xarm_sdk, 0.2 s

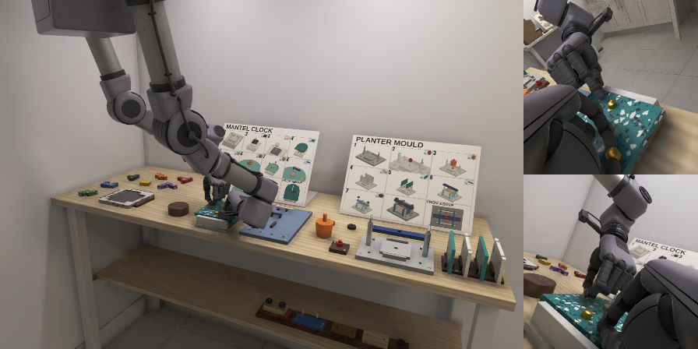R 357 19 51, 0 65 -76, 42 69 59, 0, tips 15 45 118, 21 52 126, 5 44 66, -12 42 59, -27 39 53. L 368 131 45, -14 -4 -99, 0 100 -4, 3, tips 16 -32 108, 22 -56 109, 5 -45 64, -12 -43 57, -28 -40 52. Base. Camera -210 -922 511, 57 77 -28, 80 -59 2
right.set_servo_cartesian([357.5, 18.6, 50.7, 142.0, -15.9, 160.3])
right.set_gripper_position(0)
right.move_thumb(15.4, 45.3, 118.2)
right.move_index(20.8, 51.7, 126.0)
right.move_middle(5.0, 44.0, 66.2)
right.move_ring(-11.6, 41.7, 58.8)
right.move_little(-27.4, 38.8, 53.2)
left.set_servo_cartesian([367.8, 130.8, 45.3, -177.5, -8.2, 179.6])
left.set_gripper_position(24)
left.move_thumb(16.0, -32.4, 107.8)
left.move_index(21.7, -55.6, 109.2)
left.move_middle(5.0, -44.7, 64.3)
left.move_ring(-11.7, -42.7, 56.8)
left.move_little(-27.6, -39.7, 51.9)
base.move(0.0, 0.0, 0.0)

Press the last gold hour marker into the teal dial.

right.set_servo_cartesian([354.9, 19.9, 45.7, 142.3, -16.1, 160.2])
right.move_thumb(15.4, 50.3, 115.2)
right.move_index(18.8, 30.7, 115.0)
right.move_middle(5.0, 45.0, 64.2)
right.move_ring(-11.6, 41.9, 57.3)
right.move_little(-27.6, 39.4, 51.7)
left.set_servo_cartesian([366.8, 130.9, 45.4, -177.6, -8.2, 179.6])
left.set_gripper_position(0)
left.move_thumb(16.9, -39.3, 105.9)
left.move_index(20.6, -49.6, 106.3)
left.move_middle(5.0, -44.5, 62.7)
left.move_ring(-11.6, -43.0, 56.4)
left.move_little(-27.4, -39.8, 51.5)
base.move(-0.1, -0.1, 0.0)
